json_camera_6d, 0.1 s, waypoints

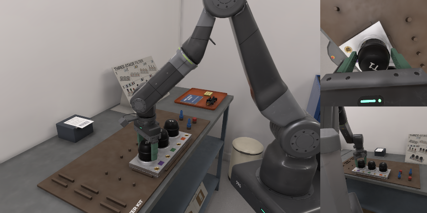R -48 167 845, 0 92 38, -58 -31 75, 80. Base. Camera 543, 0 -92 -38
{"arm": {"position": [-0.048, 0.167, 0.845], "rotation": [-0.815, 0.223, -0.535, -0.579, -0.311, 0.754], "gripper": 0.080}, "base": [0.000, 0.000, 0.000]}

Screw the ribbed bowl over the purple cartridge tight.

{"arm": {"position": [-0.048, 0.167, 0.845], "rotation": [-0.822, 0.221, -0.526, -0.570, -0.310, 0.761], "gripper": 0.083}, "base": [0.001, 0.000, 0.000]}
